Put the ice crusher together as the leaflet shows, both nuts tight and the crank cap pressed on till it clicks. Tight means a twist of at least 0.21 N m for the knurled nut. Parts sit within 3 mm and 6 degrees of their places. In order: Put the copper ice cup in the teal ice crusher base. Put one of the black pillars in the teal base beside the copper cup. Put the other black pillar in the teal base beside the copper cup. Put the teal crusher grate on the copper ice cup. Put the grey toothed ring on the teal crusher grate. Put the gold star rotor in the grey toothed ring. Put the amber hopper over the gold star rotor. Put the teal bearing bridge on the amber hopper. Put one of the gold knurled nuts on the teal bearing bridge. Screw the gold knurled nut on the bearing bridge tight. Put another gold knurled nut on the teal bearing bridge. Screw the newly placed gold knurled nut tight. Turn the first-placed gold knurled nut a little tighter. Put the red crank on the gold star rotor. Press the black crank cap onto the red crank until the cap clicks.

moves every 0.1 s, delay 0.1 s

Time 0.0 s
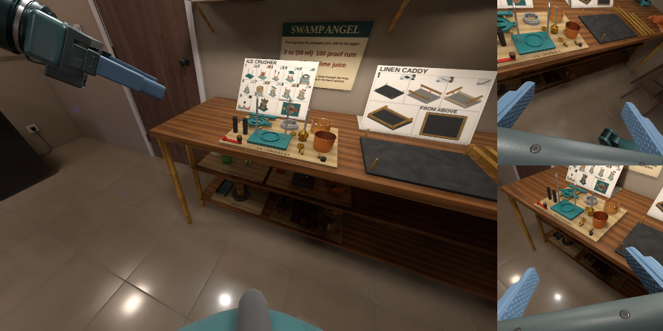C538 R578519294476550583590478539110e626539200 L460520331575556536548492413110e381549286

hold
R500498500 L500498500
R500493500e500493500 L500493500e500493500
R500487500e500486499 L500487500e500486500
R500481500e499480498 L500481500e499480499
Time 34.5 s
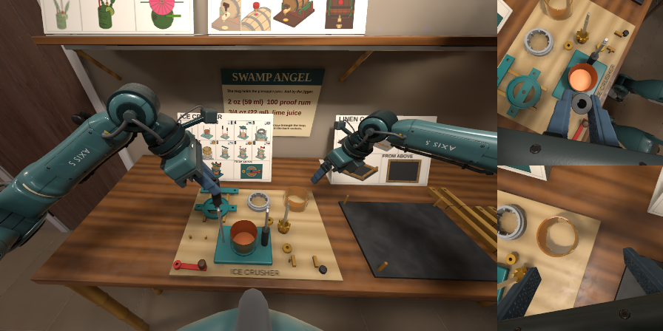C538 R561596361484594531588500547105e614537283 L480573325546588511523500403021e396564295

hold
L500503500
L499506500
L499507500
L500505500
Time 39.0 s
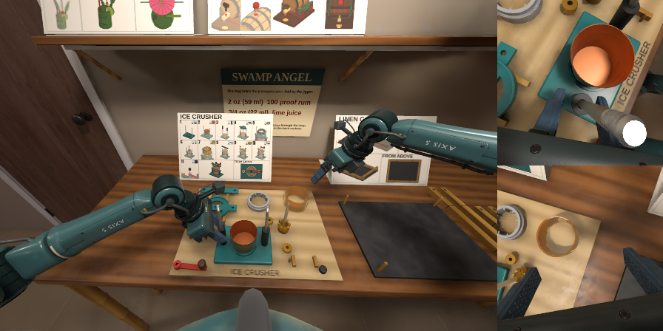C538 R561596361484594531588500547105e614537283 L479619325546588510523499403038e391583281

L485467497
L485462497
L491457498
L496454501500500501508
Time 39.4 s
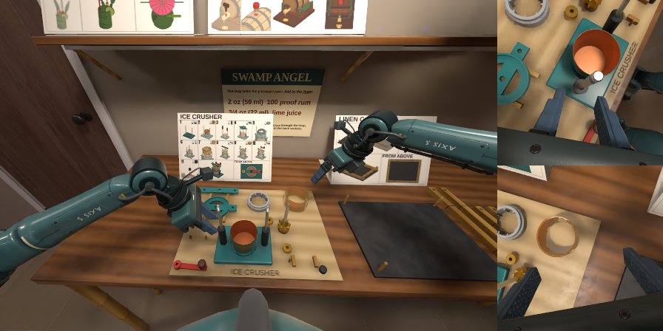C538 R561596361484594531588500547105e615538283 L473604324546588510523499403038e387577280

L499457507499501503500
L498464515499503506524
L496479525498506510500
L495492533497508513524
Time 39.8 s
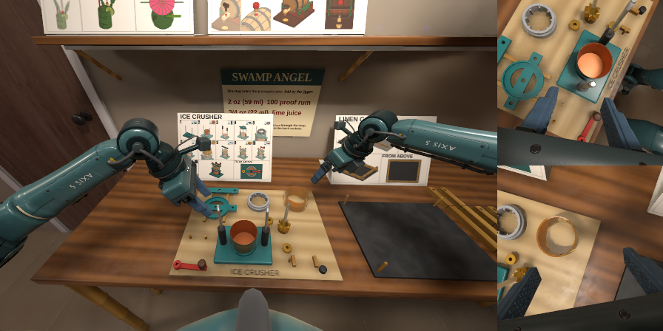C538 R561596361484594531588500547105e614538283 L472587328541591509521500402059e389569288

L494498538497508515500
L494499540499509516526e528474528
L493499540499509516500e526467525
L493499540500508516521e528469522
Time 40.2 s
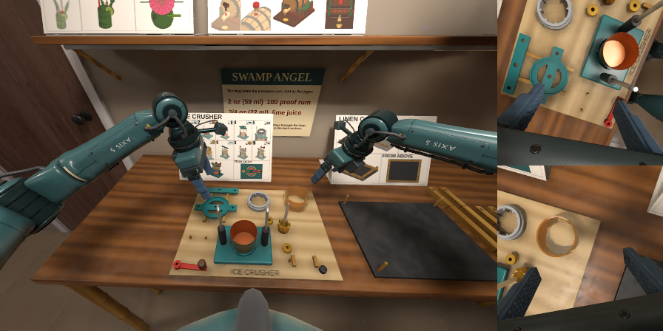C538 R561596361484594531588500547105e614537283 L470586344521598501508499400092e401561300

L493505537501507514500e527479517
L494514531501507512505
L496528520501504508500
L499541509501502504500
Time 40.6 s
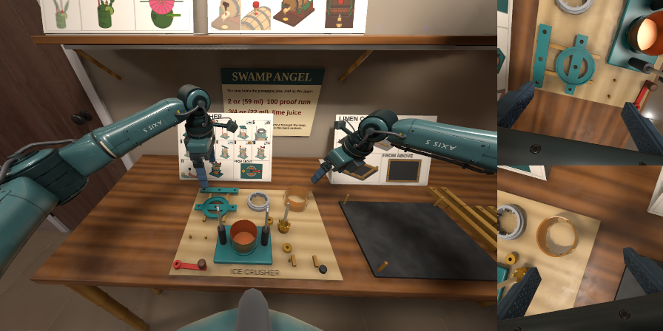C538 R561596361484594531588500547105e614537283 L468589358502600499498499400110e412551308

L500550502
L500553500
L500552500
L500550500
